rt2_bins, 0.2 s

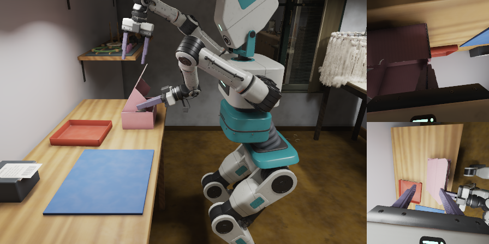R 542 -123 1112, 21 -1 -98, -97 15 -21, 78. L 520 -39 912, 94 -5 -34, 5 100 -1, 2. Base. Camera 419 1142 1351, -8 -91 -40, -100 8 0

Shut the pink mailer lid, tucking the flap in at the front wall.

0 136 133 116 125 131 141 99 128 128 128 128 128 128 255 128 128 128
